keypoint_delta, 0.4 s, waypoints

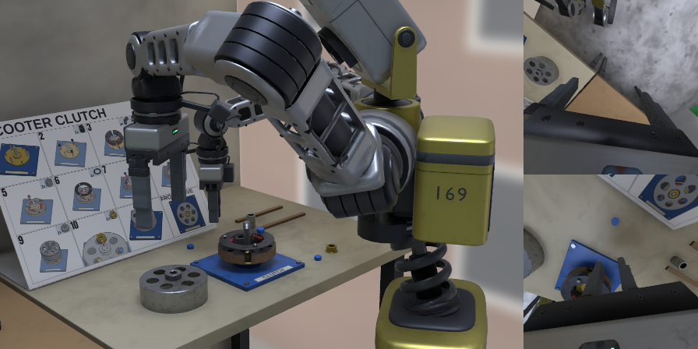R -109 528 1514, 1 100 -1, 6 1 100, 26. L -142 322 964, 0 100 0, -27 0 -96, 110. Base. Camera 618, 0 28 96, 100 1 0

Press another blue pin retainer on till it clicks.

R445538525501500498498499507 L500500500 B500500500
